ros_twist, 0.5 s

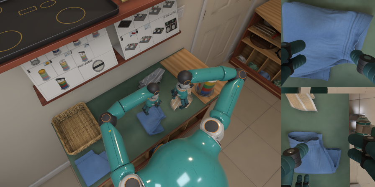R 339 -251 204, 0 0 -100, -100 1 0, 55, tips 0 -37 145, 12 35 146, -12 36 146. L 430 -128 99, 1 -1 -100, 0 -100 1, 62, tips 0 40 145, 12 -39 146, -12 -39 147. Base. Camera -32 229 1148, 48 -29 -83, -55 -84 -3

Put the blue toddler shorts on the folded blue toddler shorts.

right_twist: {linear: {x: 0.000, y: 0.000, z: 0.000}, angular: {x: 0.00, y: 0.00, z: 0.00}}
right_gripper: {position: 0.055}
right_thumb: {thumb_x: 0.000, thumb_y: 0.000, thumb_z: 0.000}
right_index: {index_x: 0.000, index_y: 0.000, index_z: 0.000}
right_middle: {middle_x: 0.000, middle_y: 0.000, middle_z: 0.000}
left_twist: {linear: {x: -0.014, y: 0.131, z: 0.021}, angular: {x: 0.00, y: 0.00, z: 0.00}}
left_gripper: {position: 0.063}
left_thumb: {thumb_x: 0.000, thumb_y: 0.000, thumb_z: 0.000}
left_index: {index_x: 0.000, index_y: 0.000, index_z: 0.000}
left_middle: {middle_x: 0.000, middle_y: 0.000, middle_z: 0.000}
cmd_vel: {linear: {x: 0.000, y: 0.000}, angular: {z: 0.000}}
